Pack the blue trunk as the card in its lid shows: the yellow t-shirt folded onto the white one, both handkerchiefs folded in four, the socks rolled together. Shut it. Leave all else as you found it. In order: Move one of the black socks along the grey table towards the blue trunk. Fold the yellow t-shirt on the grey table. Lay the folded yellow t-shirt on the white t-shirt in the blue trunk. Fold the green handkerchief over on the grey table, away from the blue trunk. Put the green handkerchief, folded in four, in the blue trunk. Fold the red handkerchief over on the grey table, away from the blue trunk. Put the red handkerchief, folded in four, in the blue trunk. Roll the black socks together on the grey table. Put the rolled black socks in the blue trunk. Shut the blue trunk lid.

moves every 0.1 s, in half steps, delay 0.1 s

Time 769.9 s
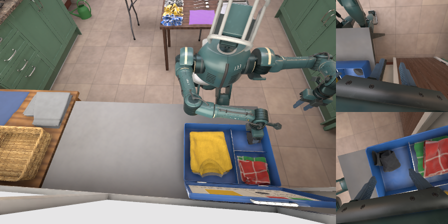C563 R612709321527596498493499400090e524658340 L675691349500600500595500468042e709667410

hold
R503508490500500503483
R507518478499500504467
R509524472501500506500
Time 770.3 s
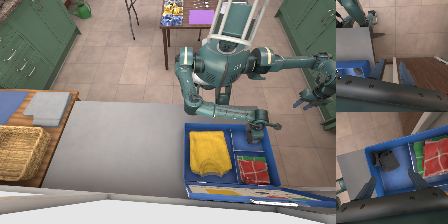C563 R613710319526596498493499400082e525659340 L675691349500600500595500468042e709667410

R509522472501500506462
R509520472501500506500
R509522472498500506463
R508522473498500506500
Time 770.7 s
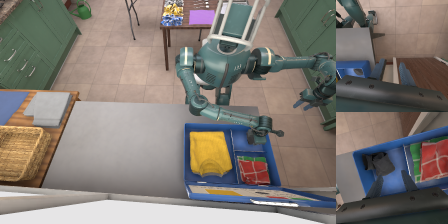C563 R615715313522598498494499400041e533662341 L675691349500600500595500468042e709667410

R508522473501500506467
R508522473501500506500
R508522473501500506500
R505528484
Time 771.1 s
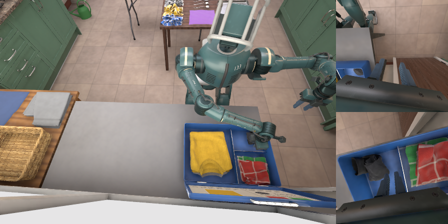C563 R617719308518598498494499400010e539664343 L675691349500600500595500468042e709667410

R502534494
R500538500
R500538500
R500540500e499514502
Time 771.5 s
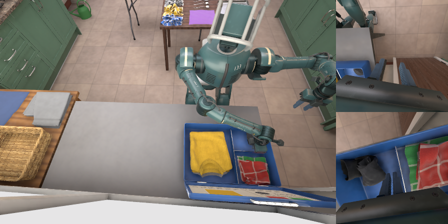C563 R617726306517598498494499400006e542668344 L675691349500600500595500468042e709667410

R500536500
R501522506
R503510512
R502500514
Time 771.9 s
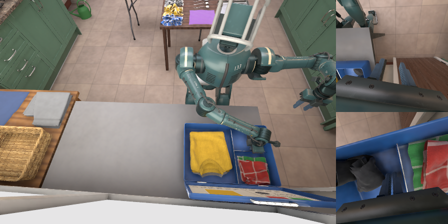C563 R617732307517598498494499400006e542671344 L675691349500600500595500468042e709667410

R501500516
R501498516
R503500515
R503500515
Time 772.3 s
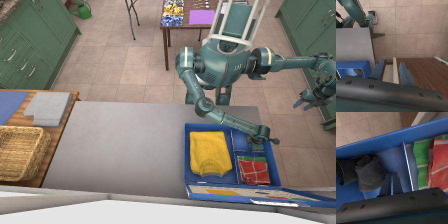C563 R618732310517598498494499400006e540671343 L675691349500600500595500468042e709667410

R501500516
R501500516
R502500514
R503500515
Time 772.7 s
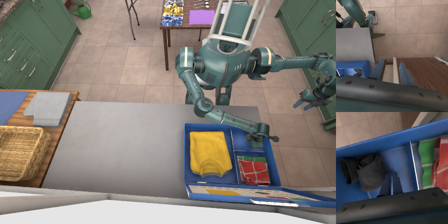C563 R618732314517598498494499400006e539670343 L675691349500600500595500468042e709667410

R501500516
R501500516
R502500514
R503500515
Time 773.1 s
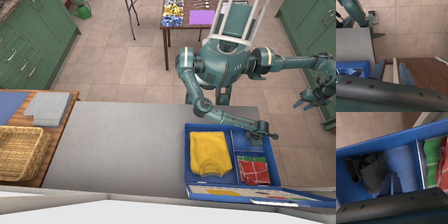C563 R618732317517598498493499400006e538670342 L675691349500600500595500468042e709667410

R503500515
R500500510
hold
R500500500
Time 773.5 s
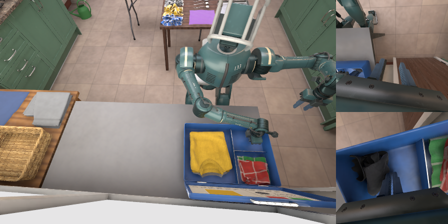C563 R619732319517598498494499400006e538670342 L675691349500600500595500468042e709667410

hold
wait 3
R499500494
R497500490
R499498489
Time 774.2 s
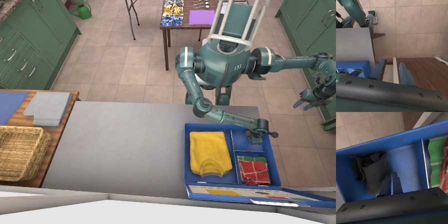C563 R619732318517598498494499400006e538670342 L675691349500600500595500468042e709667410

R499498489
R499498489
R499500489
R499498489
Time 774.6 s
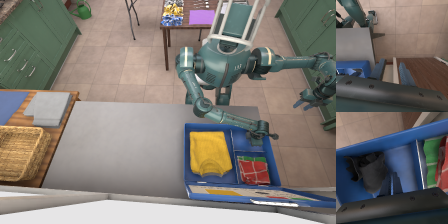C563 R618732316517598498494499400006e538670342 L675691349500600500595500468042e709667410

R497498488
R497498488
R499500489
R499500489e504490501
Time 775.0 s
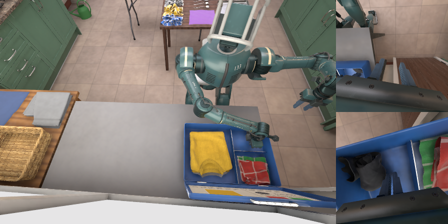C563 R618732313517598498494499400006e539671343 L675691349500600500595500468042e709667410

R499498489e504492501
R497498488
R497500488
R497498488
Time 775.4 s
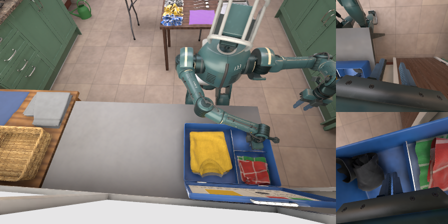C563 R617732311517598498494499400006e539670343 L675691349500600500595500468042e709667410

R497494490
R495476496498500496500
R495456504498500493500
R492444507499500492500
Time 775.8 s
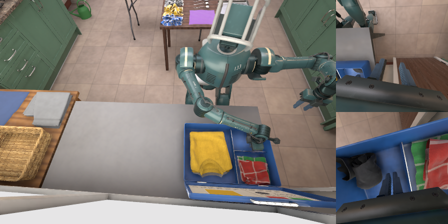C563 R617728310519598498494499400006e539669342 L675691349500600500595500468042e709667410

R493444509500500490500
R492444507500500490500
R491448508500500490515
R493464512e477480497
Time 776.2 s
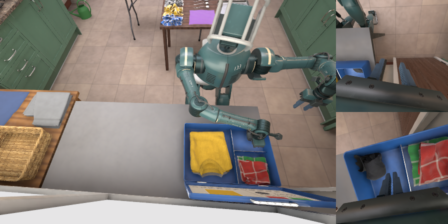C563 R615717311526597497494499400007e532664341 L675691349500600500595500468042e709667410

R495480519501500498527e486482499
R497488523500500500500
R496488522500500500525
R495488519
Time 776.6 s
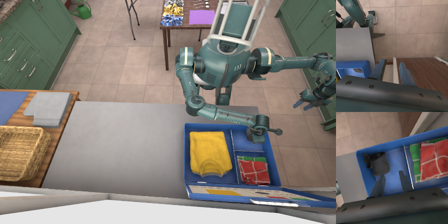C563 R614712315527596497493499400042e527660340 L675691349500600500595500468042e709667410

R497488520500500500523
R496488522
R495488519
R496494512
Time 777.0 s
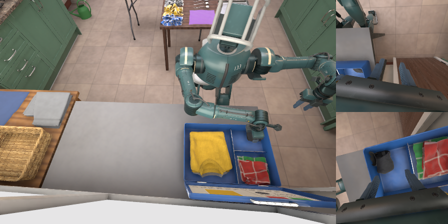C563 R613709320527596497493499400069e525659340 L675691349500600500595500468042e709667410

R499498504
hold
hold
R485480486502500507500
R471460469503500512500
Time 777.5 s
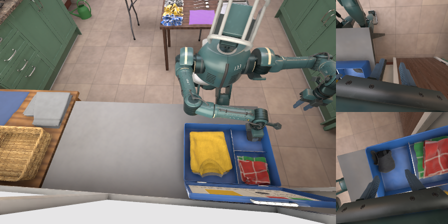C563 R612709321527596497493499400069e525657340 L675691349500600500595500468042e709667410

R462450461503500512500
R464456465503500512500
R477472477
R492488491
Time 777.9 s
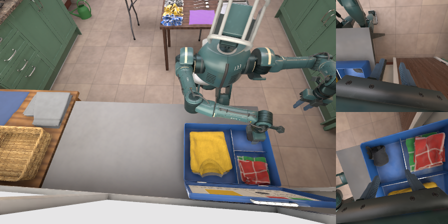C563 R605699313518598499493501400069e526653341 L675691349500600500595500468042e709667410

hold
hold
R486470482487498500500e486472505
R471438465473498499496
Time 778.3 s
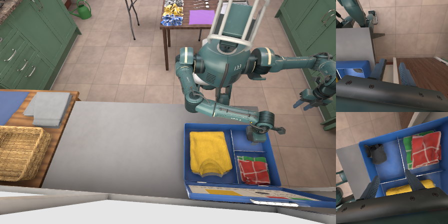C563 R605699313518598499494501400069e525653341 L675691349500600500595500468042e709667410

R462420458466498499500
R464422459467498500500
R465422457468496498500
R465422457467496497496
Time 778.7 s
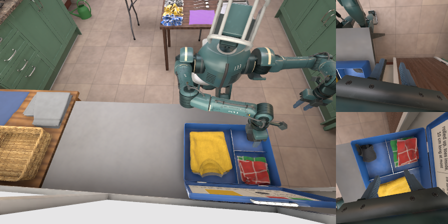C563 R598684305519596479495480402065e518643343 L675691349500600500595500468042e709667410

R462422458466498499500e461460518
R464422459467498500500e467460520
R465420460468498498500
R464420459468498498496
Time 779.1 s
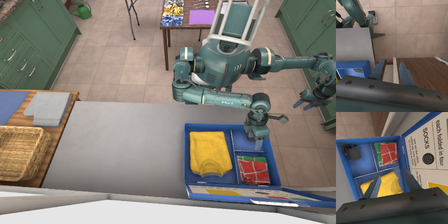C563 R590668296521588457497457410061e511635347 L675691349500600500595500468042e709667410

R464420459466496499500
R464420459466496499500
R464420459467498497500
R462420461468498498496e470478519
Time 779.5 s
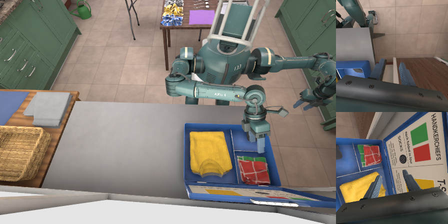C563 R583651288523575438498437423057e504631350 L675691349500600500595500468042e709667410

R464420462467498500500
R464418462466498499500
R464418462467498497500
R464418462467498497496
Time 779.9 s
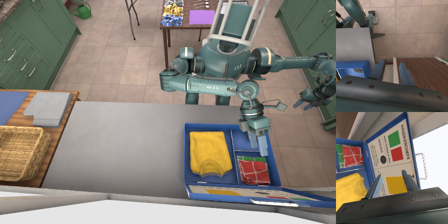C563 R575632279526556421498419442053e496627354 L675691349500600500595500468042e709667410

R463418463466498499500
R466422466468496498500e481494511
R477450477480498500500
hold
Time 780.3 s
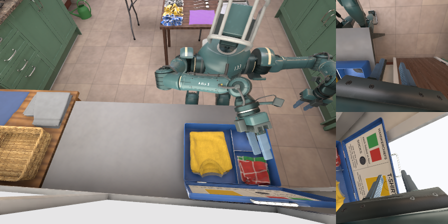C563 R568617272528538412498408460049e493626356 L675691349500600500595500468042e709667410

hold
hold
R502508481503500500494
R505514461506500499487
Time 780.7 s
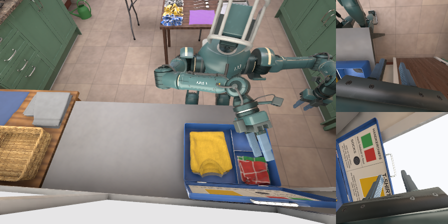C563 R567615271528535411498407463049e493626356 L675691349500600500595500468042e709667410

R507520449507500498500
R505518451507500498494
R504516452506500499500
R506518454506500499493
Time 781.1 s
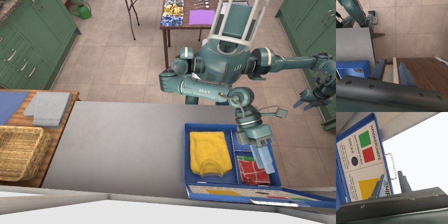C563 R568618262528539412497409459030e499629352 L675691349500600500595500468042e709667410

R504518452506500499500
R504516455506500499500
R502510471
hold
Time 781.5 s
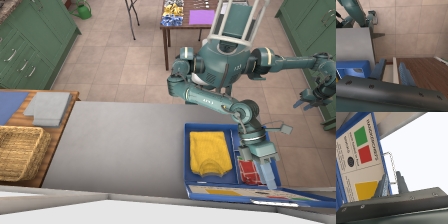C563 R569622252529543414497411455023e508631349 L675691349500600500595500468042e709667410

hold
hold
hold
hold
R500498500
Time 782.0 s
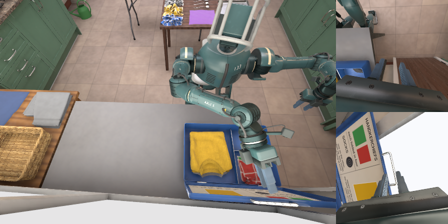C563 R569622251529543414497411455023e509632349 L675691349500600500595500468042e709667410

hold
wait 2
R501500498
R502502494
R503504490
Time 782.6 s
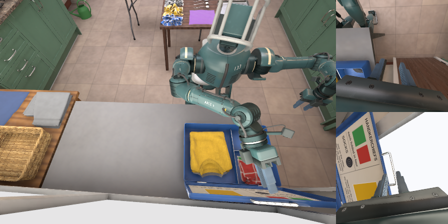C563 R569622250529543414497411455023e509632349 L675691349500600500595500468042e709667410

R504506488
R503506490
R503504490
R503504490
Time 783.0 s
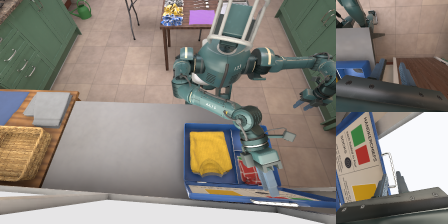C563 R570623248529543414497411455023e512633348 L675691349500600500595500468042e709667410

R506504489
R503504490
R503504490
R503506490
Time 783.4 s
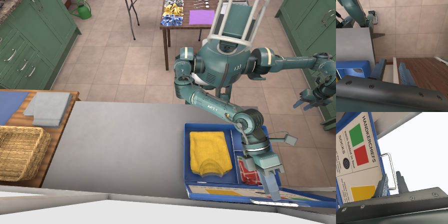C563 R571624246529543414497411455023e515634347 L675691349500600500595500468042e709667410

R504506488
R503504490
R505504491
R505504491
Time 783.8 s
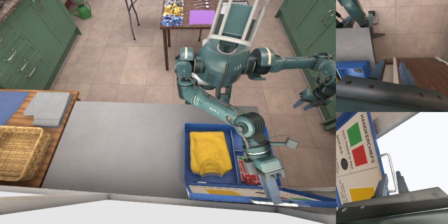C563 R572625244529543414497411455023e518634347 L675691349500600500595500468042e709667410

R503504490
R503504490
R503504490
R503504490
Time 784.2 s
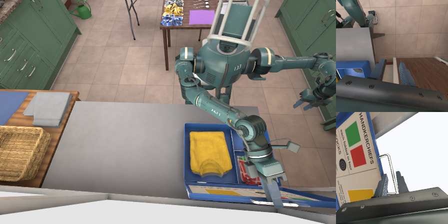C563 R572626242529543414497411455023e521635347 L675691349500600500595500468042e709667410

R503504492
hold
hold
R500500500502498501497
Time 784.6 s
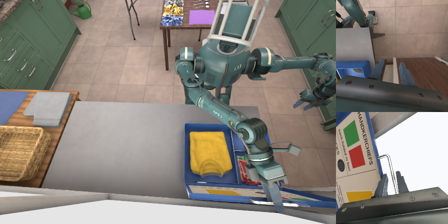C563 R573626240529542414497411455023e524635347 L675691349500600500595500468042e709667410

hold
R502500501500500500500
R500500500498502499497
R498500499500500500500
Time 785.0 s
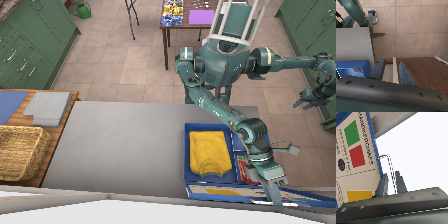C563 R573626240529543415497411454020e525635347 L675691349500600500595500468042e709667410

R500500500500500500497
hold
R499500502500500500500
R500500500
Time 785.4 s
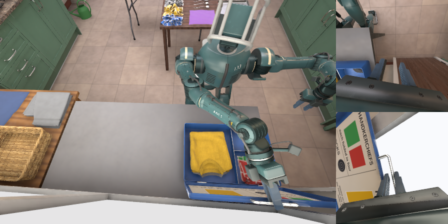C563 R573626240529543414497411455014e524635347 L675691349500600500595500468042e709667410

R500500500500500500497
hold
R500502500500500500497
hold
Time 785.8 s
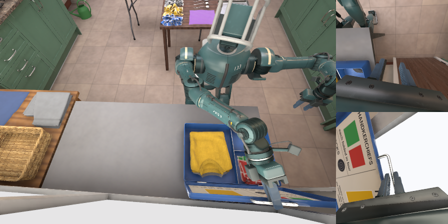C563 R573626240529543414497411455012e524635347 L675691349500600500595500468042e709667410

R501506498502500501497
hold
hold
hold
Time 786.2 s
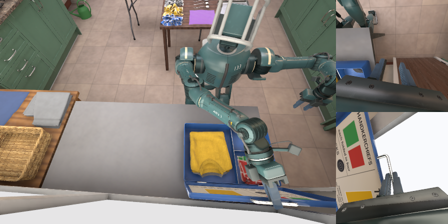C563 R573626240529542414497411455008e525635347 L675691349500600500595500468042e709667410

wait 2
R500504503
R501504508
R502502514
R502502520503500502500
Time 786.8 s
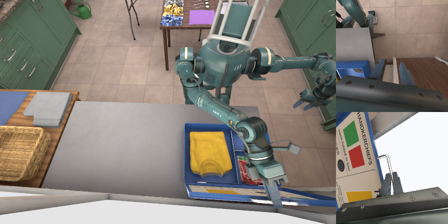C563 R573626241529542414497411455007e523635347 L675691349500600500595500468042e709667410

R503502525e469488504
R504502531e464486505
R504502534e462488506
R505502536
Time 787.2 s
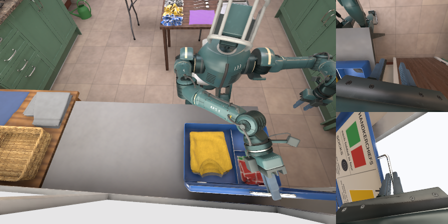C563 R573625246529543414497411455008e516633347 L675691349500600500595500468042e709667410

R505504539504498501500
R505504542
R506506548504500501500
R506508551504500501500
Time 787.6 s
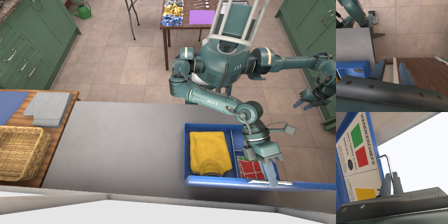C563 R573625255529543415497411454008e508631349 L675691349500600500595500468042e709667410

R508510555507498501500
R507512556e469486514
R509516557
R509518557507500501500
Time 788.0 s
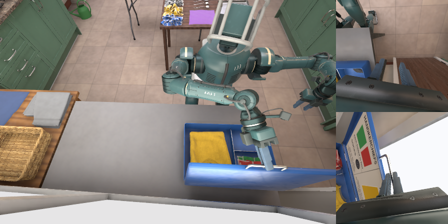C563 R574626266529545415497412452008e501629351 L675691349500600500595500468042e709667410

R510520556
R510522556507498501500
R511526557507498501500
R511528554508498499500
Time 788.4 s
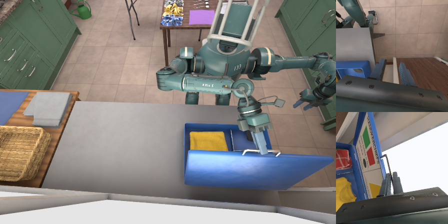C563 R574628279529547417497413450008e495627354 L675691349500600500595500468042e709667410

R512528550e485494509
R513528545507498501500e488494509
R512530543507498501500e492496507
R512528537508498499500
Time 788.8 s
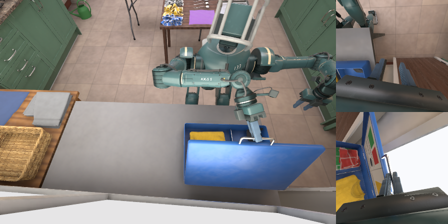C563 R575633291528550418497415447008e490626357 L675691349500600500595500468042e709667410

R511526529
R511522519
R511516509
hold
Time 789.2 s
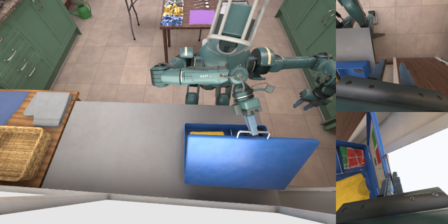C563 R575636296528551419497416446008e489626358 L675691349500600500595500468042e709667410

hold
R511512499506498499500
R511514506507498498500
R512520514
R512522520504498498500
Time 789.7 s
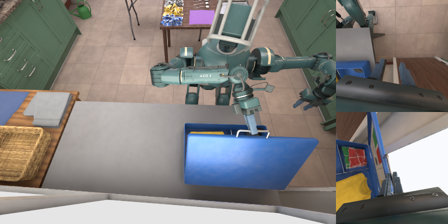C563 R575637298529553420497417444008e488626358 L675691349500600500595500468042e709667410

R513528525506498499500
R515530529507498498500
R514536534507498498500
R513538535507498498500
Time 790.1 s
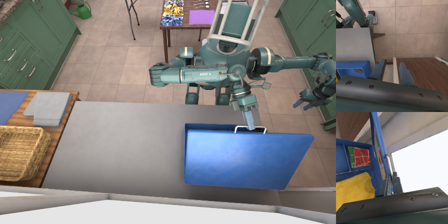C563 R576640303529554421497418443008e488626358 L675691349500600500595500468042e709667410

R512542540507498498500e494502501
R514544541510498497500e497500500
R514546541
R513546538507498498500
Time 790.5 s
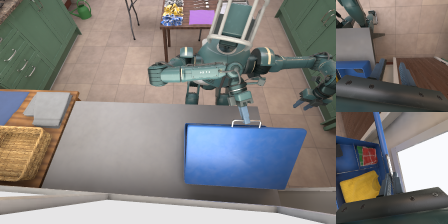C563 R576647312529557423497420439008e486626359 L675691349500600500595500468042e709667410

R512548537508498496500
R512548537510498497500
R510548536508498496500
R511550534507498498500
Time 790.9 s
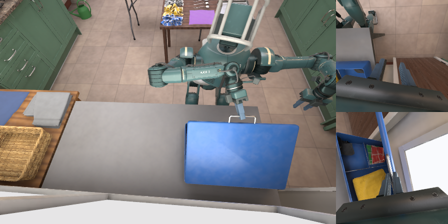C563 R577657321529561426496423436008e486627358 L675691349500600500595500468042e709667410

R510550533507498498500
R511550531508498496500e509508492
R509552530508500496500
R511552529507500498500
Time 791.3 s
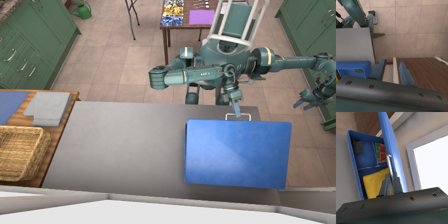C563 R578667329530564429496427432008e487628357 L675691349500600500595500468042e709667410

R509552527507498498500
R510552526508498496500
R509552525508500496500
R508548522507500498500
